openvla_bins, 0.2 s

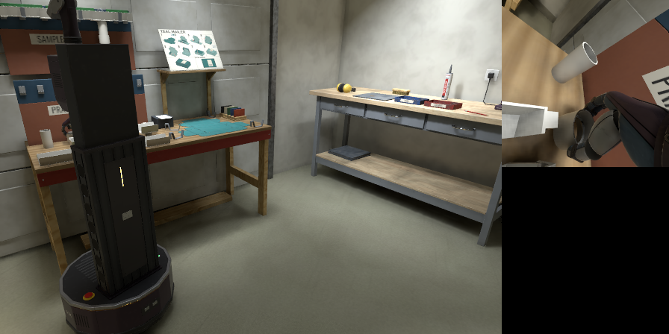R -1050 -192 1906, 1 81 58, -100 -3 5, 51, tips 12 7 105, 20 71 106, 5 70 105, -8 34 53, -17 33 47. Base. Camera 1301, 1 -93 -36

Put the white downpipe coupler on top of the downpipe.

137 103 124 128 128 128 115 128 128 128 128 128 128 128 128 128 128 128 128 128 128 127 128 128 128
